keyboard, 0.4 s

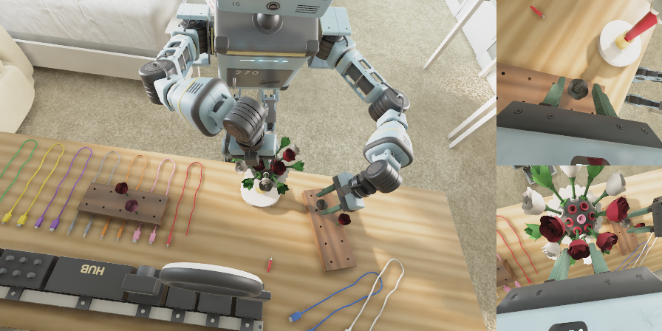R 74 618 373, 25 97 6, 96 -24 -14, 36. L 300 770 326, -53 85 -4, -16 -5 99, 51. Base. Camera 880, 6 86 51, 100 -7 0

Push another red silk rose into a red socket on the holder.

R> z13 L> f11 w1 x19
